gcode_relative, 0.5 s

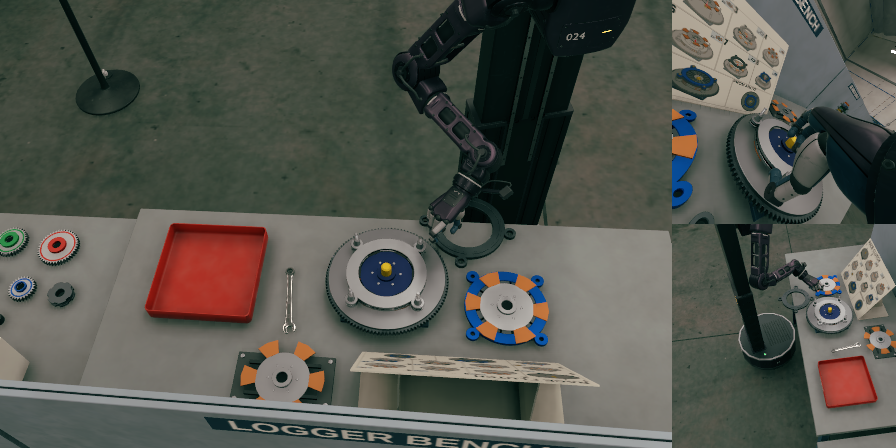R 305 -319 982, 25 -23 -94, 50 -80 33, 32, tips 13 9 91, 13 70 91, 5 36 62, -9 34 55, -18 33 50. Base. Camera 1069 -588 2170, -58 3 -81, 15 99 -7

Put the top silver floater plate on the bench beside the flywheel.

G91 G1 X1.1 Y-43.7 Z-7.6 A-3.6 B-1.2 C-7.6 S31.5
